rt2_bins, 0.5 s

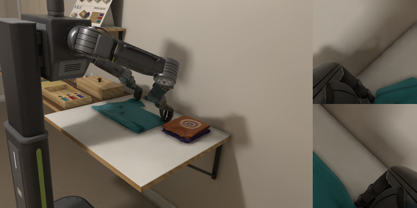R 559 -182 797, 2 0 -100, 100 -1 2, 0, tips 13 32 104, 18 42 106, 4 43 107, -11 38 102, -24 40 91. L 636 123 809, 3 0 -100, -100 1 -3, 0, tips 11 -37 105, 18 -45 106, 2 -43 106, -11 -39 102, -23 -40 92. Base. Camera -455 -1033 1385, 69 63 -35, 69 -72 7

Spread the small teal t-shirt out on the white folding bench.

0 122 128 139 129 119 128 255 128 128 128 128 128 128 128 128 128 128 128 128 128 128 128 113 128 154 129 119 128 255 128 128 128 128 128 128 128 128 128 128 128 128 128 128 128 128 128 128
